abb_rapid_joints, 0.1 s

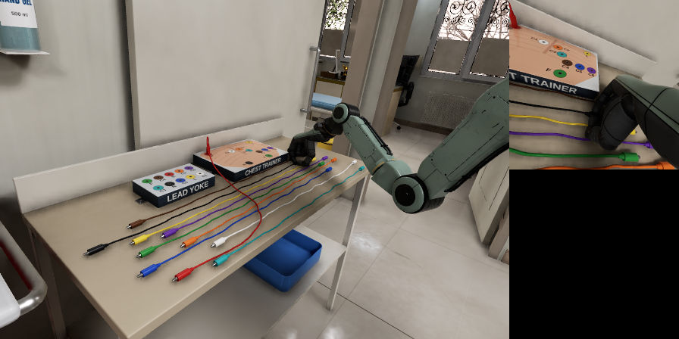R joints 6 19 100 13 -82 0, 684 17 -2, 0 21 -98, 100 1 0, 0, tips 23 40 129, 25 67 131, 8 53 78, -14 50 70. Torso joints 548. Base. Camera -114 749 424, 76 -52 -40, -53 -85 9
MoveAbsJ [5.9,18.6,99.8,13.5,-81.9,0.2], vmax, fine, tool0;
g_MoveTo 0.5;
Set_thumb [22.6,40.3,128.6];
Set_index [24.7,66.7,130.8];
Set_middle [8.1,53.0,78.2];
Set_ring [-13.8,50.0,70.2];
Set_torso [548.5];
Set_base [0.0,0.0,0.0];

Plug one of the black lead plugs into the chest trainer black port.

MoveAbsJ [5.9,18.6,99.6,13.5,-81.7,0.1], vmax, fine, tool0;
g_MoveTo 0.0;
Set_thumb [22.6,44.5,127.0];
Set_index [25.6,61.9,128.7];
Set_middle [8.1,54.0,76.2];
Set_ring [-13.8,51.0,67.2];
